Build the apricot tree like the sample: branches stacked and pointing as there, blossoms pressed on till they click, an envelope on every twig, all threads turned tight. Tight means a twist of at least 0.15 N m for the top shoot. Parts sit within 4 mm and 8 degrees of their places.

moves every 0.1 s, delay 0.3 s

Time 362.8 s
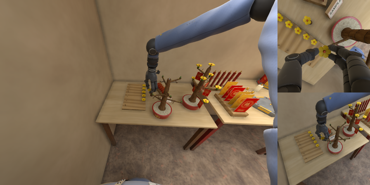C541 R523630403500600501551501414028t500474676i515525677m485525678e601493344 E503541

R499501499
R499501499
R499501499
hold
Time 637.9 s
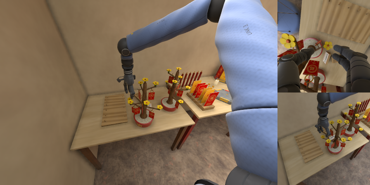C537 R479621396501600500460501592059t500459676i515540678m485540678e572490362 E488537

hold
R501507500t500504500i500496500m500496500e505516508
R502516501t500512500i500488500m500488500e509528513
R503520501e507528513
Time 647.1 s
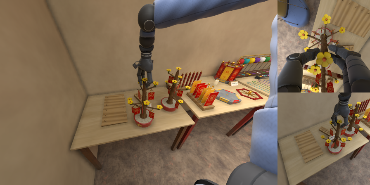C537 R509585381500600501452499588023t500477677i515523678m485523678e607474340 E488537

Ri500495500m500495500
Ri500495500m500501500
Rt500502499i500499499m500499499
Rt500506498i500497499m500496499
Rt500510497i500494498m500492498
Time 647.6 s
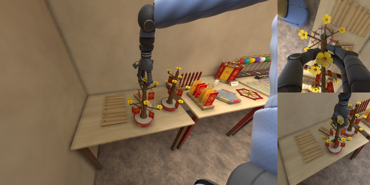C537 R509585381500600501452499588017t500478677i515516679m485518678e607474340 E488537

Rt500511496i500492497m500491497
R499500498t500516494i500488495m500488495
R499501498t500516493i500488495m500487495
R499501499t500516493
R499501499500498500500t500518493i500487495m500485495
R499501499500488500500t500520492i500485494m500483494
R500501499500478500500t500522490i500483493m500482493e500499499
R500501499500472500500
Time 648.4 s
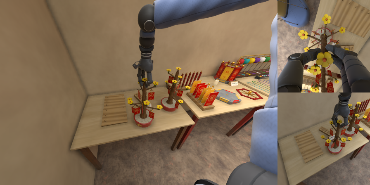C537 R509586381500600501451499587013t500480676i515515678m485517678e607475340 E488537

R499501499500471500500
R499501499500471500500e498497498
R499501499500470499500
R499501499500470499500
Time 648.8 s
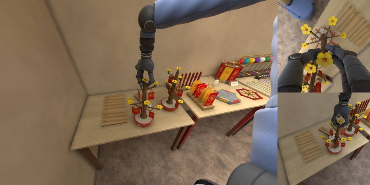C537 R509586381500600501424499564012t500481676i515514677m485516678e608474340 E488537

R499501499500469500500
R499500499500462500500e498496497
R499500499500453499500
R498500499500449499500e494492495
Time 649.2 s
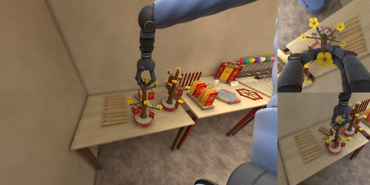C537 R509586381500600501404499527012t500481676i515514677m485516678e607472338 E488537

R498500499500449499500
R498500498500449500500e495493495
R498500498500449500500
R498500498500448499500e495492495
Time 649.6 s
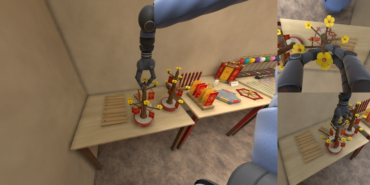C537 R509585381500600501409501459012t500480676i515514677m485516678e604468336 E488537

R498500498500448499500
R498500498500449499500e494491495
R498500498500449500500
R498500497500448500500e494491494
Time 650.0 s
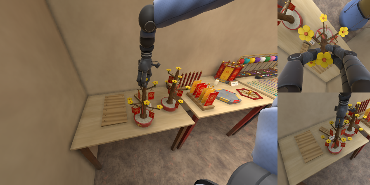C537 R509585382500600501461501408012t500480676i515514677m485516677e602464333 E488537

R498500497500448500500
R498500497501449499500e492491494
R498500497501449499500
R498500496500449500500e493491493
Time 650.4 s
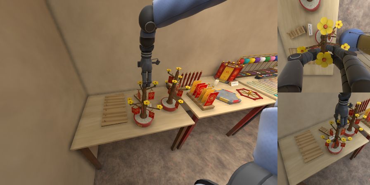C537 R509586382500600501533501405012t500480676i515514677m485516677e600460330 E488537

R499500497500448500500e493491493
R499500497500454500500
R499500497500473500500
hold
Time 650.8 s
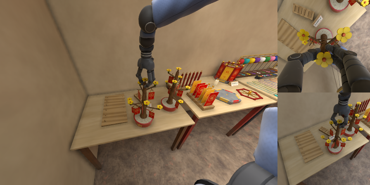C537 R508585382500600501588501452012t500480676i515514677m485516677e596455326 E488537

hold
R499499496t500520492i500487495m500484494
R499498496t500509497i500494498m500493498e505507506
R499495497t500499500i500501500m500501500e508510507
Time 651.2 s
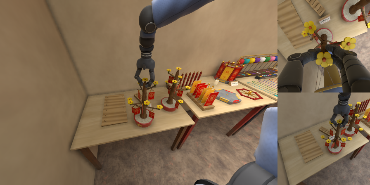C537 R508586382500600501597501474012t500480676i515514677m485516677e596454326 E488537

R499491497t500498500i500502500m500502500e509509506
R499486497t500498499i500503499m500503499e508506503
R499482497t500498499i500503499m500504499e507505502
R499480498t500491500i500512500m500510500e508508504
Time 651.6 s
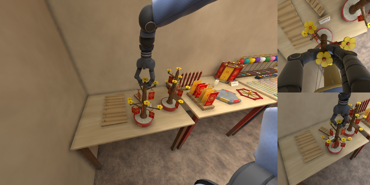C537 R509584381500600501597501474017t500477677i515516678m485517678e598457327 E488537

R499477500t500483501i500520501m500518501e510510506
R499472500t500474500i500525501m500524501e509508504
R499469499t500478500i500523500m500523500e504500497
R499470498t500488500
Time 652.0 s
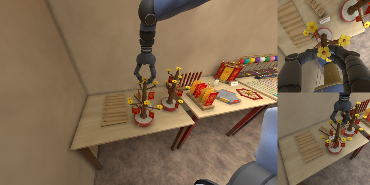C537 R508576381499600501597501474037t500468677i515527678m485527678e602459328 E488537

R499476498t500496500
R499483499m500503500
R499489499
hold
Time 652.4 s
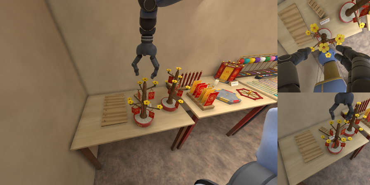C537 R508564381499600501597501474078t500448677i515549678m485549678e603457325 E488537

hold
hold
R479483497500492499500t500508500i500495500m500495500
R458469495500484499500t500510500
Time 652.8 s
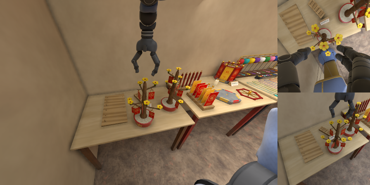C537 R508562381500600501597501474080t500448677i515550678m485550678e603456324 E488537

R447467494500480499500t500505500i500495500m500495500e455479495
R452477494500480500500t500504500i500495500m500495500e460484497
R460495497500481500500i500495500m500495500
R467515500500481501500i500499500m500499500
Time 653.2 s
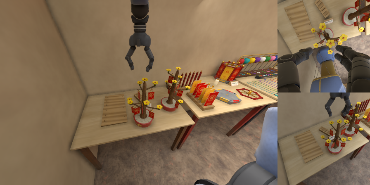C537 R495553380501600501600499492068t500456677i515545678m485546678e589449322 E488537

R472535503500481501500t500510498i500494499m500494499
R474548504500481501500t500504499i500498500m500498500
R475555504500480500500t500498500e478520529
R476556504500480500500e476521528
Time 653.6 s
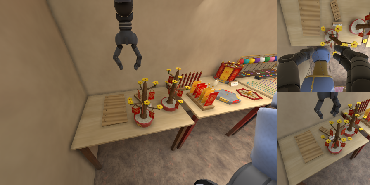C537 R480558381501600501598499521059t500460676i515541678m485542678e577449327 E488537

R479555504501481501500e478522527
R484557506501481501500
R493556511500481501500
R502555515500481501500e499539535
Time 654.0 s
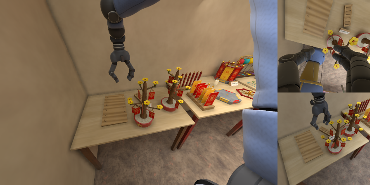C537 R471581383501600500588499548059t500458676i515540678m485540678e566457338 E488537

R512554519501481501500e507540534
R518554521501481501500
R520553521500481500500
R518549520500482500500
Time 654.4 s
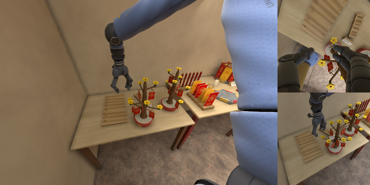C537 R471605389501600500571499571060t500458676i515540678m485540678e563470350 E488537

R511530512501488500500
R504510504
hold
hold
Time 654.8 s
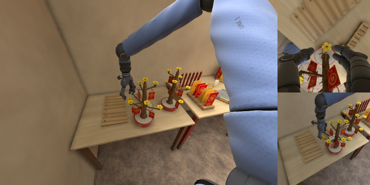C537 R477625397501600500551500586060t500458676i515540678m485540678e563481357 E488537

R500507500t500504500i500496500m500496500e505514508
R501516502t500512500i500488500m500488500e509526515
R502520502m500488500e512533519
R500516500t500512500i500488500m500488500e511531517
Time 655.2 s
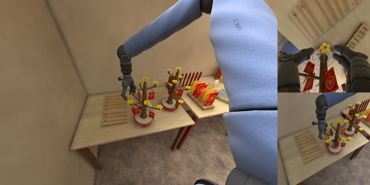C537 R478625398501600501551499586058t500459676i515539678m485540678e564482359 E488537

R499509498t500504500i500497500m500497500e507521511
R499502498t500503499i500498499m500498499e502509504
Rt500505498i500496499m500496499e500502501
Rt500504499i500496499m500497499
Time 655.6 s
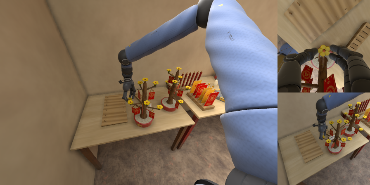C537 R478633398501600500551499586032t500472677i515527678m485527678e568493364 E488537

Rt500502500i500497500m500498500
Rt500503500
Rt500504499m500498500
Ri500496499
Rt500505499i500495499m500496499
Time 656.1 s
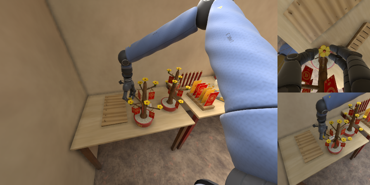C537 R478633398501600501551499586029t500474676i515526678m485525678e568493365 E488537

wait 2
R499499498500499500500t500506498i500495499m500496499
R498499497
R498499497500498500500
R498499497500498500500i500494498m500495499
R498499496500498500500
R498499496500498500500
hold
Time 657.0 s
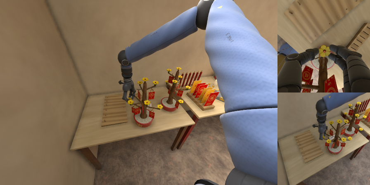C537 R478633398501600501549499587029t500474676i515526678m485525678e568493365 E488537

Rt500506498
hold
hold
R499498499t500503499i500497499m500498499
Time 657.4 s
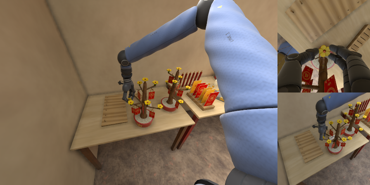C537 R477633397501600500548499588031t500473677i515526678m485526678e568493365 E488537

Rt500500501i500500501m500500501
R499498499t500499500i500502500m500502500
Rt500497500i500503500m500503500
Rt500496499i500504499m500504499
Ri500504500m500504500
Rt500497500
R500495498t500495500i500504500m500505500
R499479497500499500500t500489500i500510500m500510500
R497461495500498500500
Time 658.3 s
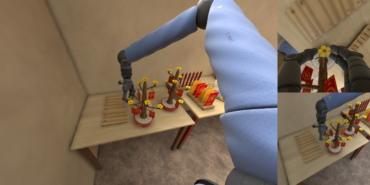C537 R477633397501600500548499588038t500469676i515530678m485530678e568493364 E488537

R495448491500496500500
R493442488500494500500e501467479
R493440486500494499500
R493441482500494499500
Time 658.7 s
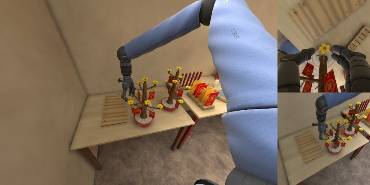C537 R477622395500600500546499589057t500459676i515539678m485539678e570485360 E488537

R499451475500493500500
R507462467499493500500
R517478456499493500500e524484481
R523489448499493499500
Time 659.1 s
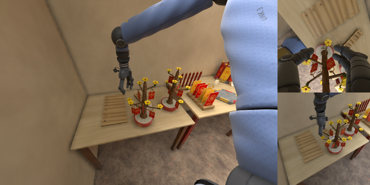C537 R475597389500600501537499593060t500458676i515540678m485540678e572471349 E488537

R528496445499493499500
R531499448499493500500
R538503459499493500500e543501485
R545507473499493500500e545505486
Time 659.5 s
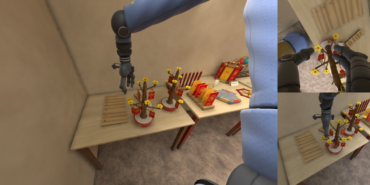C537 R482589371500600502527498596060t500458676i515540678m485540678e584464341 E488537

R552510488499493500500e551511486
R554512499499494499500
R536508502499496499500
hold
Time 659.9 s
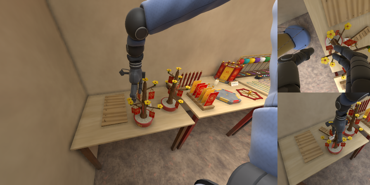C537 R500591356500600502517498599060t500458676i515540678m485540678e604466335 E488537

hold
R497499499
R500501499t500503500i500496500m500496500
R501508499t500511500i500488500m500489500
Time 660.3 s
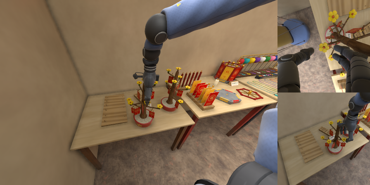C537 R511594356500600501512499599060t500458676i515540678m485540678e611469333 E488537

R500516498t500511500m500489500
R499519498t500511500i500488500m500489500
R499518499t500511500i500489500m500489500e498509509
R499510498t500501500i500499500m500499500
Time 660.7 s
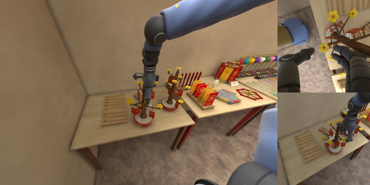C537 R512597357500600501512499599046t500464676i515533678m485533678e611471335 E488537

Rt500503499i500498499m500498499
Rt500506498i500496499m500496499
Rt500507498i500495499m500495499
Ri500495499m500495499
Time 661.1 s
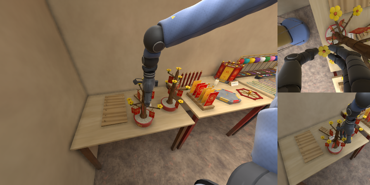C537 R512603356500600501512499599031t500472676i515525678m485526678e610472337 E488537

R499499499t500507499m500495499
hold
Ri500495499
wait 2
R500500499500499500500
R501500499500498500500
R501499499500498500500
R501499499500498500500
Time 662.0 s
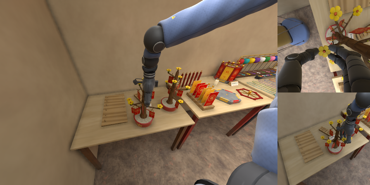C537 R512603356500600500512499599028t500473676i515524678m485525678e610472337 E488537

hold
hold
R499500499
hold
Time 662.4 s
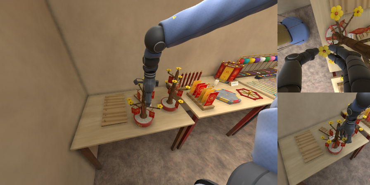C537 R513603356500600500509500600028t500473676i515524678m485525678e611473337 E488537

Rt500505498i500496499m500496499
R499499499t500502500i500499500m500499500
Rt500499500i500501500m500501500
R499498499t500498500i500502500m500502500
Rt500497500i500504500m500504500
Rt500496500i500505500m500505500
Rt500496500i500505500
Rm500503500
R500497499
R500486499500504500500
